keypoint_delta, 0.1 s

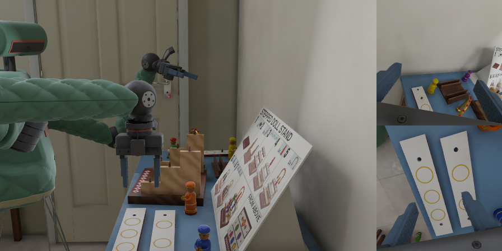R -120 339 862, 0 100 -7, 100 -1 -2, 67. L -1 144 1602, 82 26 -51, -48 -15 -86, 110. Camera 468, 0 22 98, 100 1 0

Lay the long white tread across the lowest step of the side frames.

R485539499504495463495495467 L500500500500500500500500500
